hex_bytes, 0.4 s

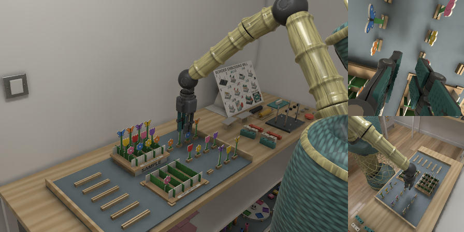R 83 666 1313, 0 100 0, 71 0 -70, 24. Base. Camera 833, 2 42 91, 100 -5 0

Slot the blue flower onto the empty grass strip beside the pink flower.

BE759A827800800800C91800800800
